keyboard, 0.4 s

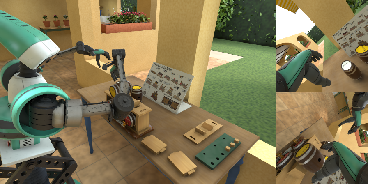R -105 442 1048, 37 92 13, -63 14 76, 96, tips 15 -13 123, 21 107 124, 4 107 125, -13 108 122, -28 102 104. L -245 396 1299, 24 90 36, -67 43 -61, 81, tips 15 1 125, 21 -95 126, 4 -95 126, -13 -95 122, -27 -95 107. Base. Camera 712, 1 44 90, 100 -2 0

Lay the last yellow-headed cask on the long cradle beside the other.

R> r4 x1 L> x1
